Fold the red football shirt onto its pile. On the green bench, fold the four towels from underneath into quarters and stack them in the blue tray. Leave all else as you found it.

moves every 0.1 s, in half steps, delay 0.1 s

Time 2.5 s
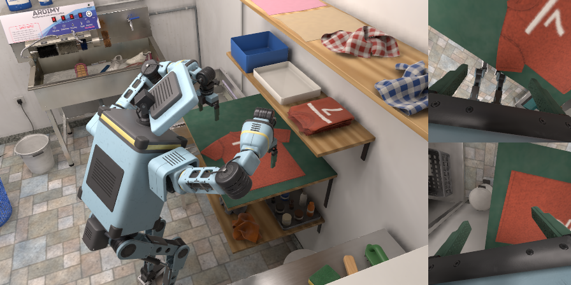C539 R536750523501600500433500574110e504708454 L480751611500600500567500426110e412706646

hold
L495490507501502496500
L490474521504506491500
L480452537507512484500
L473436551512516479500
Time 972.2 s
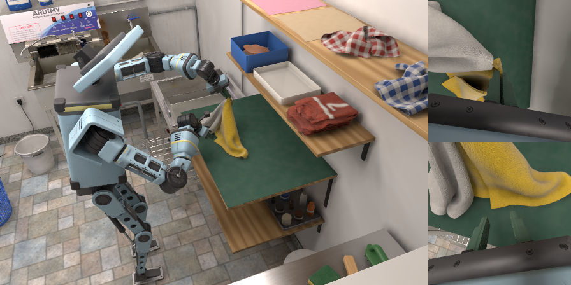C539 R479780604544579542568501427038e443759507 L506749647550585514587450494003e412708677

R499502521482516512500 L513492501
R498500517484512512500e513480550 L511494502
R499500513487510507497e514478536 L508494500
R499500506495506503497e510486516 L506496501
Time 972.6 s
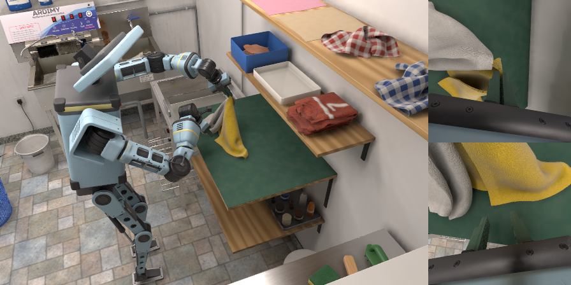C539 R479781609541587527560497420038e446756521 L509747647551585515586449494003e413708676

L502498502
hold
hold
hold
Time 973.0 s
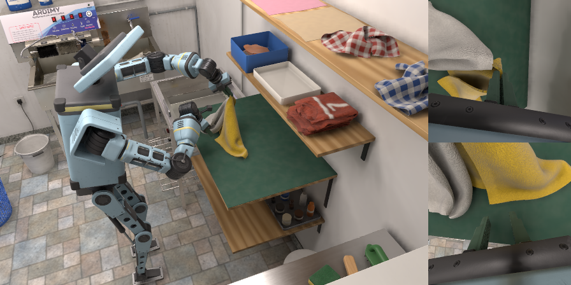C539 R479781609540588525558496419035e447754523 L509747647551585515586449494003e414708675

hold
hold
hold
hold
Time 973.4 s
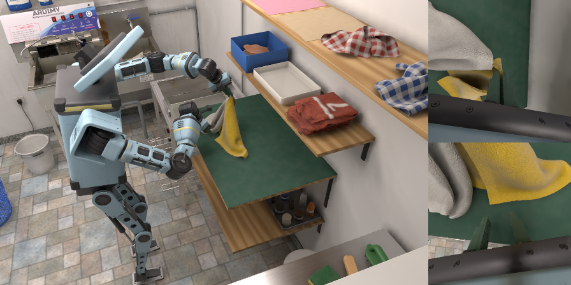C539 R479781609541588525558496419035e447754523 L509747647551585515586449494003e414708675

hold
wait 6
R505506505498502502503
R511512512497502505507
R517520519494504508500
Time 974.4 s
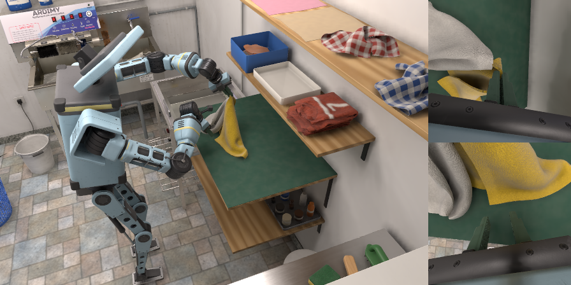C539 R479781610540589524558496418042e447754524 L509747647551585515586449494003e414708675

R523526521492508510503
R524528525492508510500
R524528525494508510504
R524528523494508510500
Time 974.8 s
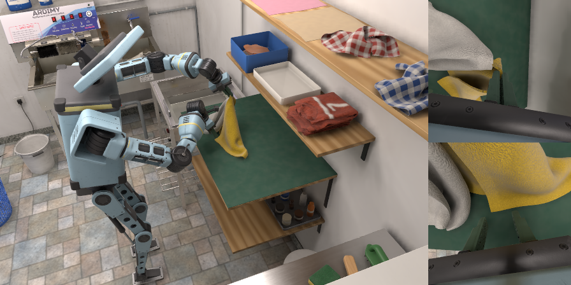C539 R484787615534592517554496416049e447752532 L509747647551585515586449494003e414708675

R523530521494508510500
R520532518
R518536514498502502500
R514532509
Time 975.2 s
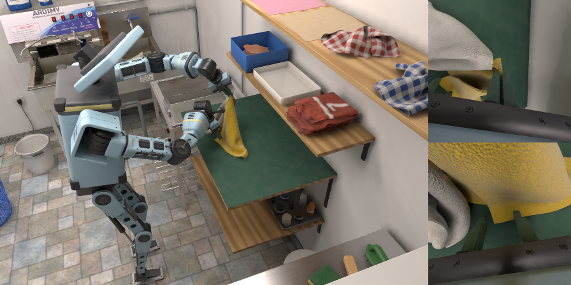C539 R489794619529595512550496414049e446750541 L509747647551585515586449494003e414708675

R510522506
R505512503
hold
hold
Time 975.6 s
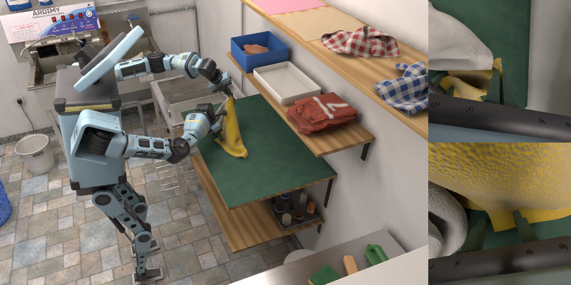C539 R491798620529595512550496414049e445750543 L509747647551585515586449494003e414708675

hold
R500502500
R500504500500500500494
R502502498
R503500495500500500492
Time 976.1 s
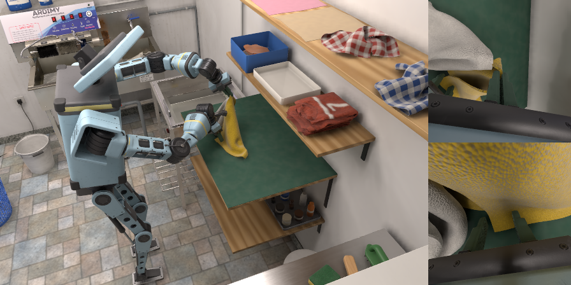C539 R491799620529595512550496414043e445750543 L509747647551585515586449494003e414708675

R505500493500500498500
R505500493498500498494
R503500493
R503498495498500498494
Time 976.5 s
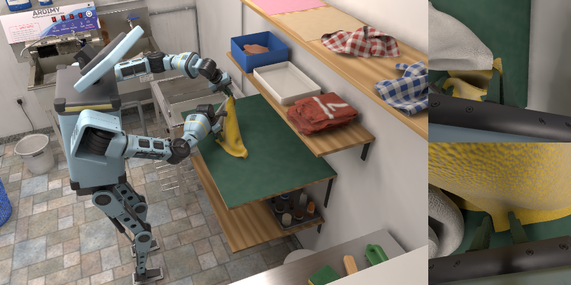C539 R492799619530595511550495414031e445750543 L509747647551585515586449494003e414708675

R503500495
R503500495498502498494
R505500493
R505500493498502498494
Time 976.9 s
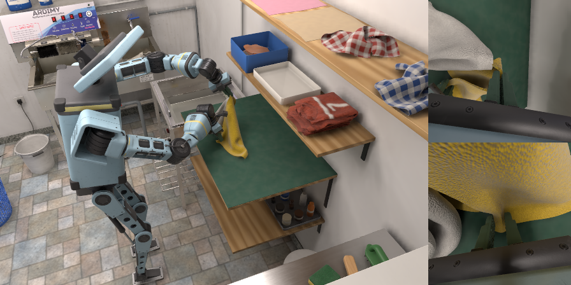C539 R492799618531595510549493413019e445750542 L509747647551585515586449494003e414708675

R505500493495502497500
R503500495495500497493
R503500495498500498494
R505500493500500500495
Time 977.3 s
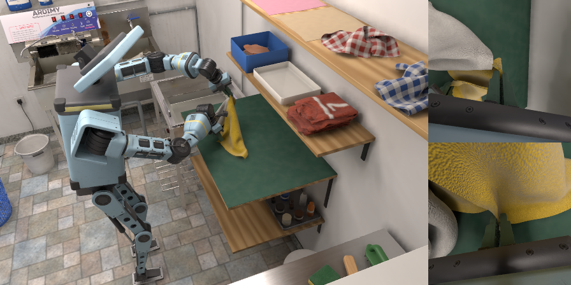C539 R493798617532594507549490413005e445749542 L509747647551585515586449494003e414708675

hold
hold
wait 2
R499492496 L498498500
R500480490 L496496501500500502500
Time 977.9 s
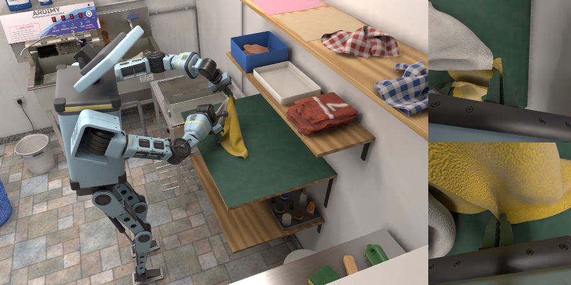C539 R494798616532594507549490413004e446749542 L509747647551585515586449494003e414708675

R502468483 L492492502499500504500
R503460479500498500500 L488490503497500505500
R505458476500488500500 L486492503497500505500e497486505
R505462478498478502500 L488494503499500506500e498486502
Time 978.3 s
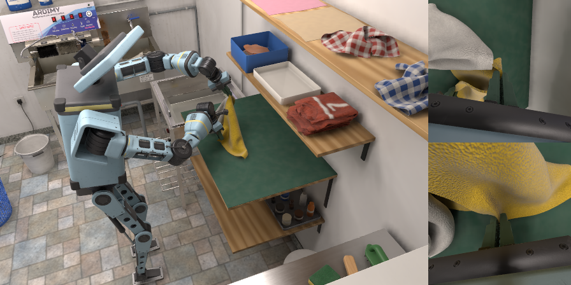C539 R494792613533594507549490413004e448748538 L508746648549586514587452494003e413707676

R507466478498474502500 L490492500499498506500
R507470478498474502500 L490494500497498507500
R510464479500472500500 L490486500497500505500
R508464480500472502500 L490488500497500505500
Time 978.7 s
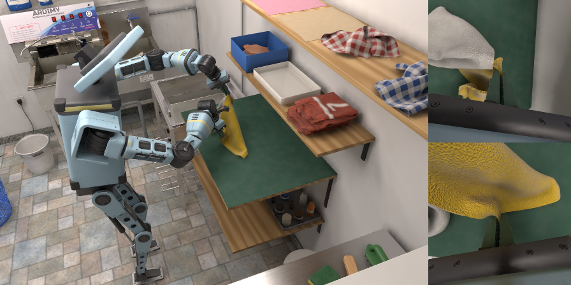C539 R495785608530595512563490423004e451745531 L505744648545589513589456495003e413705676

R508468480500474502500 L490494500497498507500
R509466477500474500500 L489492498497498507500
R507468478498472500500 L491490498497498507500
R507468478498472502500 L489490498497498507500
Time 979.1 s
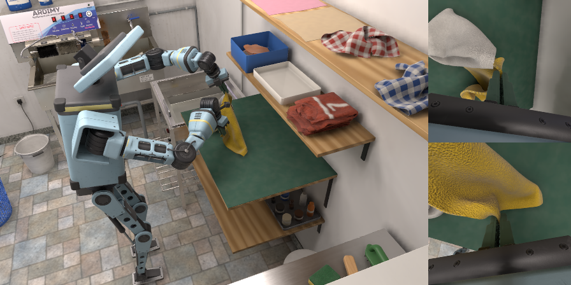C539 R497777603526595518577490438004e454742524 L503742648541591512591459497003e413703676

R508466480498472502500 L489490498497498505500
R510466479500472502500 L490490500497498505500
R509466477500474500500 L490490500497498507500
R509464477500474500500 L491490498497498507500
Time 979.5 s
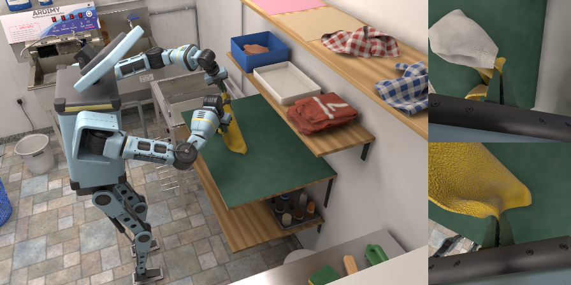C539 R499770598521595522589491455004e456737520 L501740648537592510593463499003e413702676

R511462477498472498500 L489490496499498506500
R513460477495472497500 L489492498497498507500
R516456478495474495500 L489494496497498507500
R516456478497474495500 L487494497497498507500
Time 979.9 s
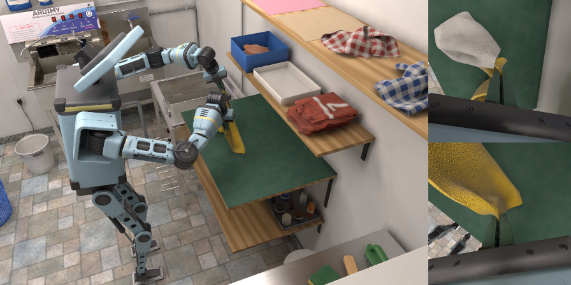C539 R501762593517595524596489474004e458732516 L499738647533594509595467500003e413701676

R516456478497474495500 L487492495497498507500
R517454476497474495500 L487492497497498507500
R518454478497474495500 L487492497499498506500
R516456478497474495500 L487494497499498506500
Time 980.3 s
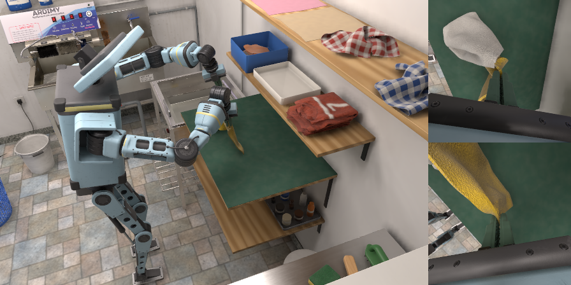C539 R505752588516595525599485493004e459726513 L496737646528596508596472502003e413700675

R516456478497474495500 L488494494497500507500
R516454478497474495500 L487492495497500507500
R516454478495474495500 L487492495497498507500
R516458478495476495500 L487494497497498505500
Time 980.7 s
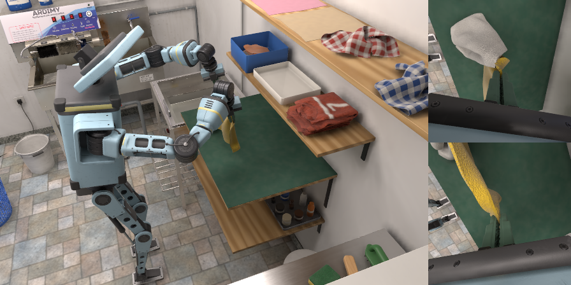C539 R508742584515595526597481513004e460720511 L493735645524597507597476503003e413699675

R512464481497480497500 L489496496499498504500
R509474486499484496500 L493496497499498504500
R505488493
R502496498
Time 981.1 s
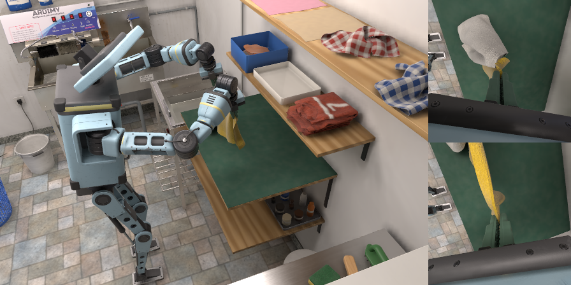C539 R511734580514596526594479528004e461714511 L491734644521598506598479504003e413699675

L498500502
hold
hold
hold
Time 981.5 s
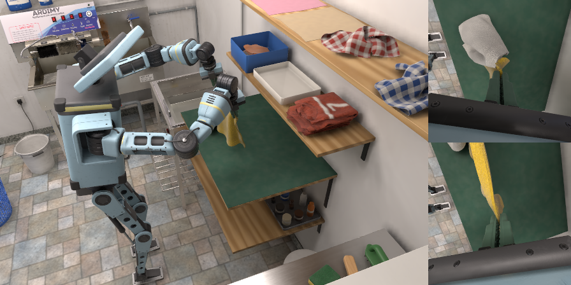C539 R511734580514595526593479528004e461714510 L491734644520598506598479504003e413699675

hold
hold
hold
hold
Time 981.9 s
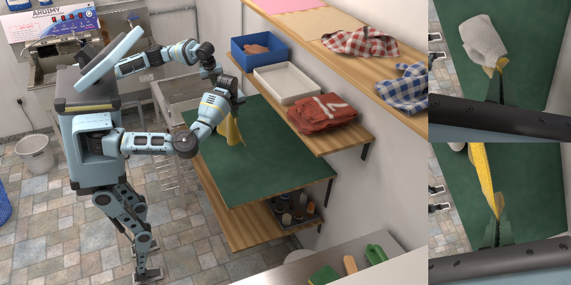C539 R511734579514595526593479528004e461714510 L491734644520598506598479504003e413699675

hold
hold
hold
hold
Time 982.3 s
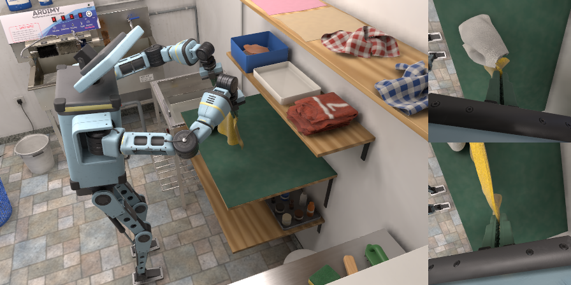C539 R511734580514595526594479528004e461714510 L491734644520598506598479504003e413699675

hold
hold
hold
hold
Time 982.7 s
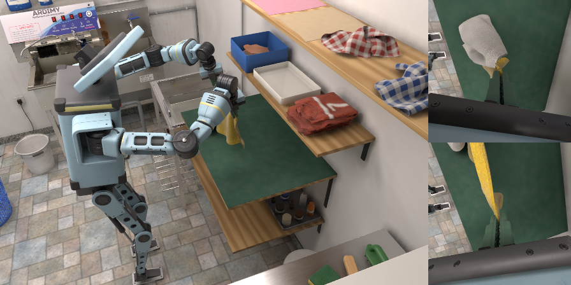C539 R511734580514595526594479528004e461714510 L491734644520598506598479504003e413699675

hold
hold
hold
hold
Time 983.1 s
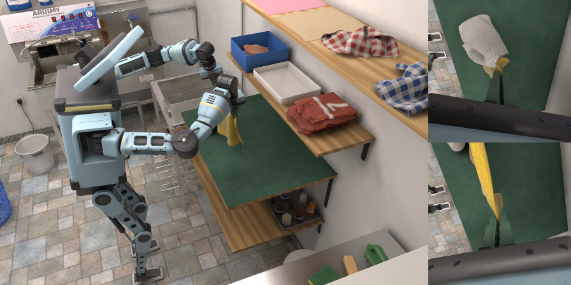C539 R511734580514595526594479528004e461714510 L491734644520598506598479504003e413699675

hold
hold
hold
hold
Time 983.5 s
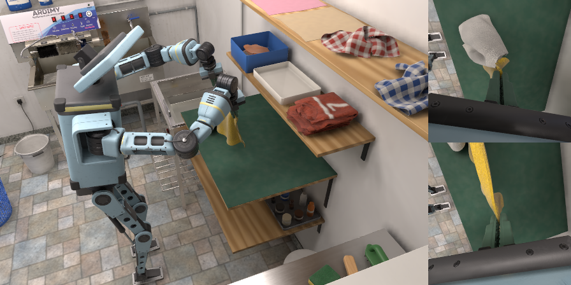C539 R511734580514595526594479528004e461714510 L491734644520598506598479504003e413699675

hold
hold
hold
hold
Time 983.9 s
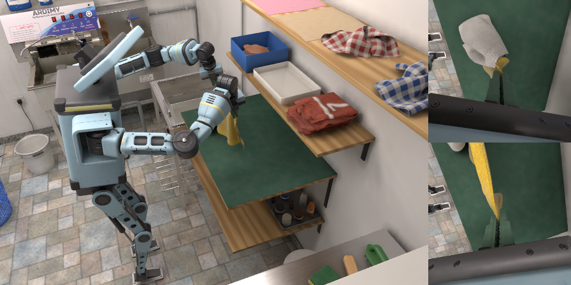C539 R511734580514595526594479528004e461714510 L491734644520598506598479504003e413699675

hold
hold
R500504492498498500500 L499504494
R498508484 L497508486500500502500
R497514476498500502500 L495514477
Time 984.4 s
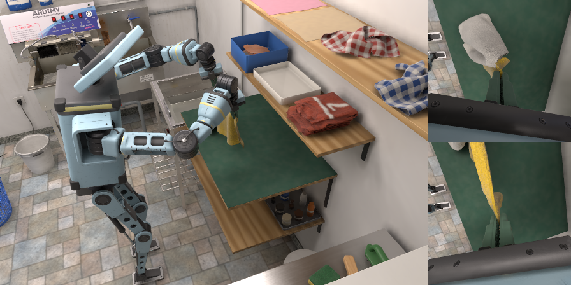C539 R511734579514596526593479529004e461714510 L491734644520598506598479504003e413699675

R497514468 L495514470499500504500
R498512464500498502500 L497512468
R499508461498498502500 L496506466497500503500e505498487
R500504463498500502500 L496504466496500501500
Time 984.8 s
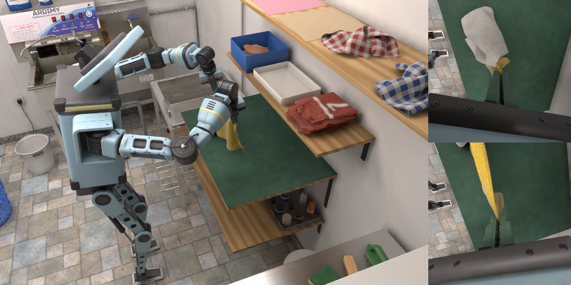C539 R510737572512596526594480529004e460717504 L490737637518598505598481504003e415700672

R499502461498500502500 L498500464496500501500
R499502459 L498502464496500501500
R501502459498500502500 L500500463496500501500
R501500461498500502500 L500500463497502503500
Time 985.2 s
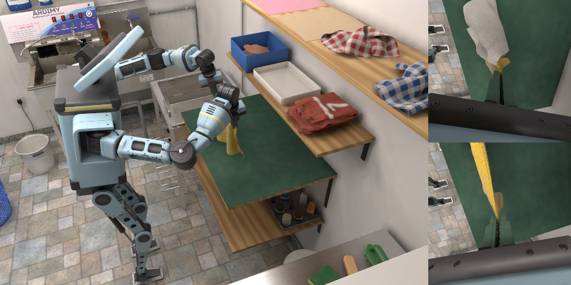C539 R510738564511596525594482529004e459717498 L490738629518598502598482505003e416700669

R501500461 L498500464497502503500
R501500459498498502500 L498500464496500501500
R501500459 L498500464496500501500
R501500459498500502500 L500502465
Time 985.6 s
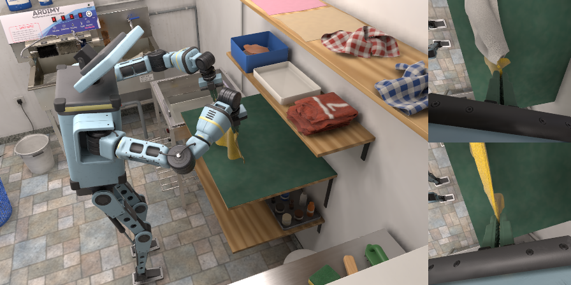C539 R510738555509596525594483530004e457718493 L490737621517598499598483505003e418701665

R499502459 L500502465497500503500
R501502459498500502500 L498500464
R501500461 L498500466496500501500
R501500467498500502500 L500500473
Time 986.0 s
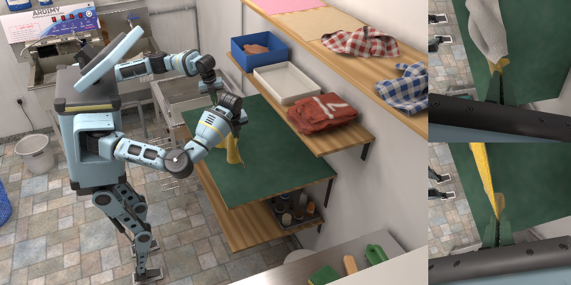C539 R510738547508597524594485529004e455718487 L489738613516599497599484505003e420701660

R501500475 L500500482e502494489
L498500492e501492496
R501500494
hold
